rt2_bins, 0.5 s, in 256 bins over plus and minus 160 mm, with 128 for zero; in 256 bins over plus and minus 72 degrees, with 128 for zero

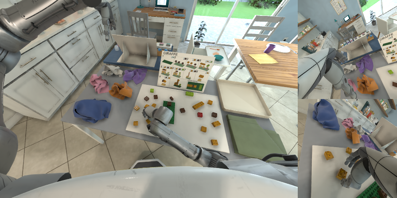R 449 -22 56, -1 0 -100, 86 52 0, 46, tips 14 20 134, 26 82 135, 7 82 135, -11 44 71. L 688 142 515, 0 0 -100, -100 0 0, 104, tips 9 10 133, 25 -112 135, 6 -113 135, -11 -113 131. Base. Camera 129 -3 724, 59 -4 -80, -6 -100 0

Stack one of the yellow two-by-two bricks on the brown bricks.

0 128 128 125 128 128 128 141 128 128 128 128 128 128 128 128 128 128 128 128 128 128 128 128 128 128 0 128 128 128 128 128 128 128 128 128 128 128 128 128 128 128
